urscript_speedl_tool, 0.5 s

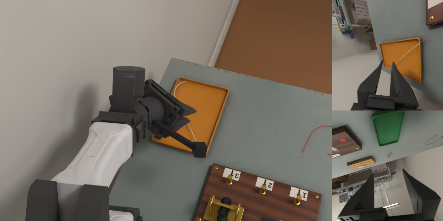R 516 741 265, 14 66 74, -95 -13 30, 75. L -4 783 510, 46 63 62, -52 76 -38, 25. Camera 1669, -6 83 56, 100 7 0

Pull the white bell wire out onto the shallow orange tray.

speedl(in_tool([0.000, 0.000, 0.000, 0.00, 0.00, 0.00]), a=5) # right
rq_move(0) # right
speedl(in_tool([0.004, 0.006, -0.002, -0.04, 0.02, -0.02]), a=5) # left
rq_move(171) # left
